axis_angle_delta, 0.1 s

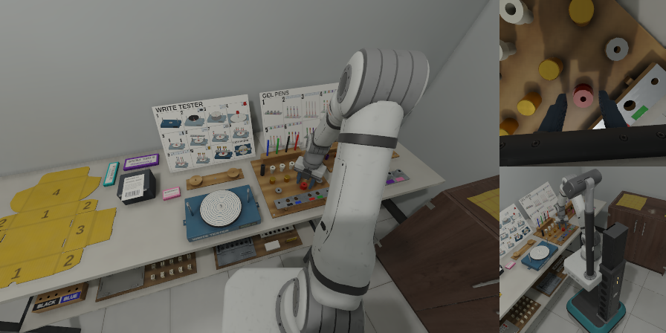R 508 -88 887, 1 0 -100, -54 -84 0, 44. Base. Camera 3 150 1544, 68 0 -74, 0 -100 0

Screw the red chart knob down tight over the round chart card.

position: 0.0 0.0 -0.9; rotation: -0.05 0.72 0.69 0.2
base: 0.0 0.0 0.0
